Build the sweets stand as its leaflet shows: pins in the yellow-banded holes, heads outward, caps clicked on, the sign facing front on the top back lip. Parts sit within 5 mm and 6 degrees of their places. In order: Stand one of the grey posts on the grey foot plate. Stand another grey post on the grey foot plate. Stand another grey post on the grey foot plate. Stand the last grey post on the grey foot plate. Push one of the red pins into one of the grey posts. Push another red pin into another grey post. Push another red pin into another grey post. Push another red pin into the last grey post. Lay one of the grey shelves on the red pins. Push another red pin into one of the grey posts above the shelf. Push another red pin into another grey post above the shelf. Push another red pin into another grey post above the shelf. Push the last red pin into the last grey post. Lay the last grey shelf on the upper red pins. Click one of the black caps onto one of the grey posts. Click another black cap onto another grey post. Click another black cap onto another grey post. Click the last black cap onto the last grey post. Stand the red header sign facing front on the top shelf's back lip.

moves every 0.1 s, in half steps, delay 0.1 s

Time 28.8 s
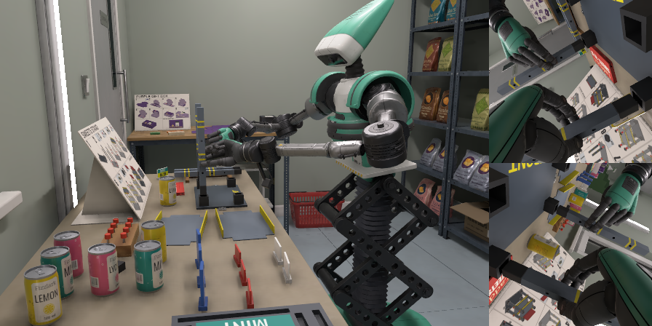C511 R459567630406529483517500402014t516532624i524562626m507562625r490543556l478542551e543557732 L468567577402519490510499401014t515468624i524438625m506438625r490457556l478458551e584542509

Rt500520493
R500498500
hold
hold
R500504500 L500504500
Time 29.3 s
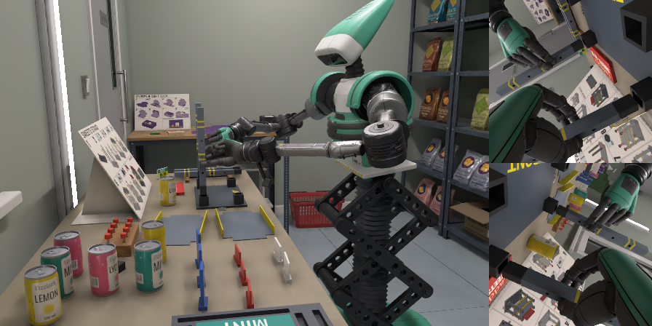C511 R459567630406529483517500402014t516532624i524561626m507562625r490543556l478542551e543557733 L468567577402519490510499401014t515468624i524438625m506438625r490457556l478458551e584542509

R500508500497500500500 L500510500
R500510500 L500512500
R501508502 L500508500
R503506500 L502506499
Lt502481494i498511496
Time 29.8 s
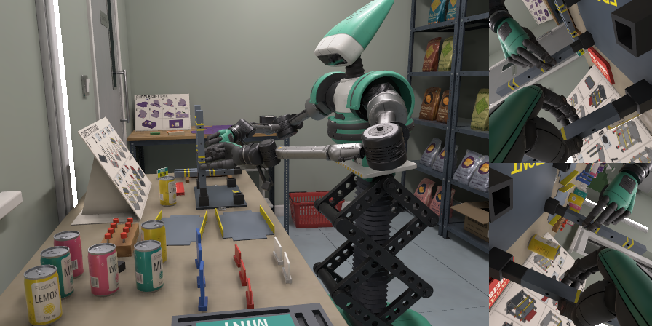C511 R459569630406529483517499402014t515532624i524561626m507562625r490543556l478542551e544558732 L467569577402520490510499401014t515468624i524438625m506438625r490457556l478458551e584544509

hold
hold
R500510500 L500510500
R500522500 L498520501
R501526502498500501500 L498524501
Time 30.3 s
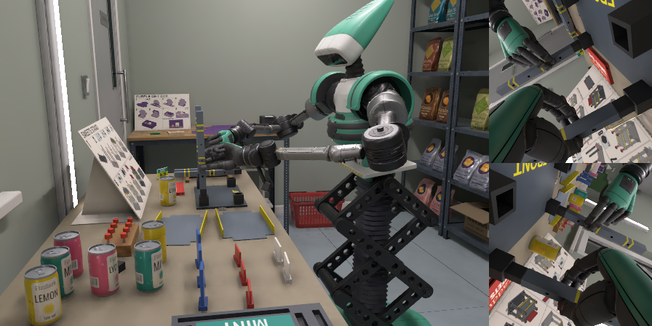C511 R459570630406529483517499402014t515532624i524561626m507562625r490543556l478542551e544559732 L467570577402519490510499401014t515468624i523439625m506439625r490457556l478458551e584545510

R501520502t501516495i499492497m499493497 L498520501t501485496i499508498m500507497
R500516500t500505499i500497499m500498499 L500516500498500501500t500495499i500503499m500502499
R500512500t500499500i500501500m500501500 L500512500t500501500i500499500m500499500
R502508499t500499500i500501500m500501500 L500508500t500501500i500499500m500499500
Rt500499500i500502500m500502500 Lt500502500i500498500m500498500
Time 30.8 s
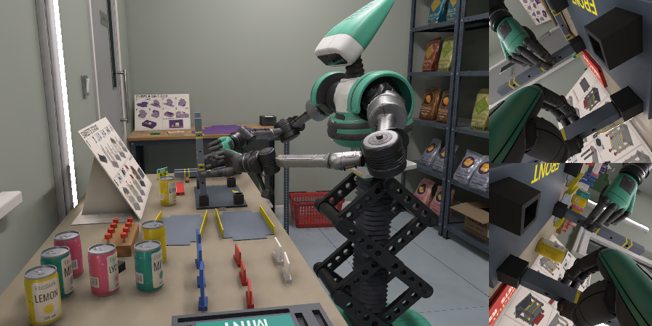C511 R459575630406528483517499402017t516530624i524562626m507563625r490543556l478542551e546562732 L467575577402519490510498401017t515470624i524438625m506438626r490457556l478458551e584549511

R500500500t500498500i500502500m500502500 L500500500t500502500i500498500m500498500
Rt500495500i500506500m500505500r500499501l500499501 Lt500505500i500494500m500494500r500501501l500501501
Rt500493500i499508500m500507500r500497503 Lt500506500i500493500m500493500r501503503l500500503
Rr500498506l501498505 Lr500502506l500501504
Rm499503500r500499504l500499503 Lr500501504l501503504
